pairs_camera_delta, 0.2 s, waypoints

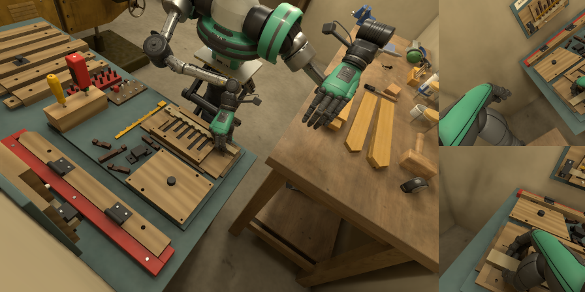R 26 0 873, 9 76 65, -54 58 -61, 20, tips 15 28 124, 23 64 125, 6 64 125, -10 43 56, -22 42 51. L 266 -103 642, -21 60 77, 54 -58 61, 96, tips 15 12 123, 21 -106 124, 4 -106 125, -13 -107 122, -28 -104 102. Base. Camera 1515, 21 -61 -77

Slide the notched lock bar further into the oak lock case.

R: position x=-7 y=-4 z=+2 rotation rx=+0.2 ry=+0.0 rz=+0.1 grip=-15 thumb thumb_x=+1 thumb_y=+14 thumb_z=-4 index index_x=-1 index_y=-5 index_z=-2 middle middle_x=+0 middle_y=-8 middle_z=-3 ring ring_x=+0 ring_y=+1 ring_z=+0 little little_x=+1 little_y=-1 little_z=+0 | L: position x=+0 y=+0 z=+0 | base forward=+0 left=+0 turn_left=+0.0
